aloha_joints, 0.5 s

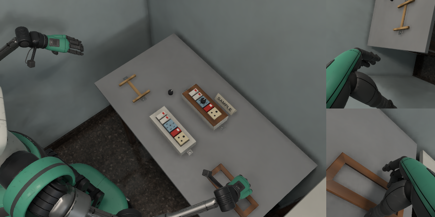R joints 20 44 30 70 42 -71 -21, 466 -650 37, -2 1 -100, 96 -27 -2, 70, tips 15 -11 124, 15 104 124, 6 44 74, -10 40 66, -21 39 59. L joints 33 57 -15 119 62 -73 -27, 518 264 182, 34 25 -91, -59 81 0, 96, tips 15 12 123, 21 -106 124, 4 -106 125, -13 -107 122, -28 -104 102. Torso joints 246. Base. Camera 144 -610 1169, 35 31 -88, 60 -80 -5
[0.575, 1.001, -0.256, 2.082, 1.073, -1.276, -0.465, 1.00, 0.015, 0.012, 0.123, 0.021, -0.106, 0.124, 0.004, -0.106, 0.125, -0.013, -0.107, 0.122, -0.028, -0.104, 0.102, 0.343, 0.765, 0.526, 1.225, 0.739, -1.247, -0.374, 0.72, 0.015, -0.011, 0.124, 0.015, 0.104, 0.124, 0.006, 0.044, 0.074, -0.010, 0.040, 0.066, -0.021, 0.039, 0.059, 0.246, 0.000, 0.000, 0.000]

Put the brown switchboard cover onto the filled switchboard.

[0.575, 1.001, -0.256, 2.082, 1.073, -1.275, -0.465, 1.00, 0.015, 0.012, 0.123, 0.021, -0.106, 0.124, 0.004, -0.106, 0.125, -0.013, -0.107, 0.122, -0.028, -0.104, 0.102, 0.335, 0.739, 0.516, 1.189, 0.733, -1.194, -0.396, 0.72, 0.015, -0.011, 0.124, 0.016, 0.104, 0.125, 0.007, 0.043, 0.074, -0.010, 0.040, 0.066, -0.021, 0.039, 0.059, 0.246, 0.000, 0.000, 0.000]
